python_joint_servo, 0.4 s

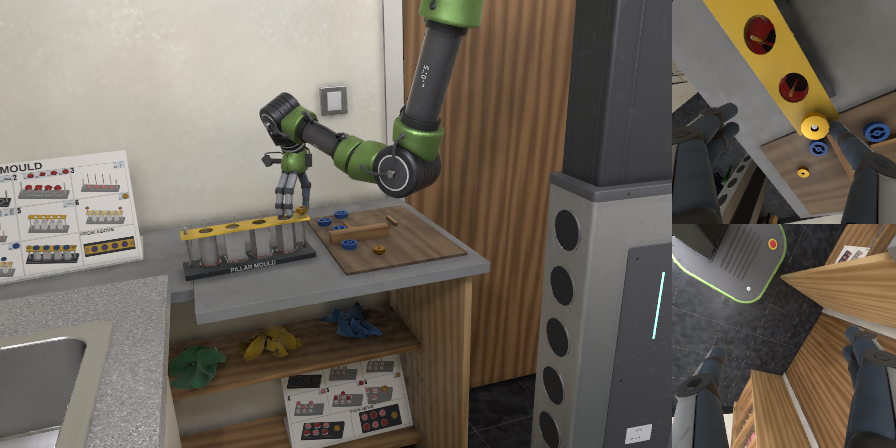R joints -37 -42 129 -4 -109 -2, 179 -159 904, 26 16 -95, 72 62 30, 126, tips 0 -75 146, 12 74 147, -12 74 147. L joints 40 10 101 29 -99 117, 441 485 992, -15 9 -99, 84 -51 -17, 100, tips 0 59 146, 12 -58 147, -12 -58 147. Torso joints 757. Base. Camera -814 583 1384, 93 -14 -33, -17 -98 -6
right.servo_j([-0.649, -0.741, 2.250, -0.063, -1.894, -0.043])
right.gripper.move(0.126)
right.move_thumb(0.000, -0.075, 0.146)
right.move_index(0.012, 0.074, 0.147)
right.move_middle(-0.012, 0.074, 0.147)
left.servo_j([0.698, 0.175, 1.764, 0.502, -1.731, 2.036])
left.gripper.move(0.100)
left.move_thumb(0.000, 0.059, 0.146)
left.move_index(0.012, -0.058, 0.147)
left.move_middle(-0.012, -0.058, 0.147)
torso.move(0.757)
base.move(0.000, 0.000, 0.000)

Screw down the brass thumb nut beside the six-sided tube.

right.servo_j([-0.653, -0.741, 2.250, -0.062, -1.894, -0.040])
left.servo_j([0.749, 0.107, 1.855, 0.511, -1.778, 2.007])
left.move_thumb(0.000, 0.060, 0.145)
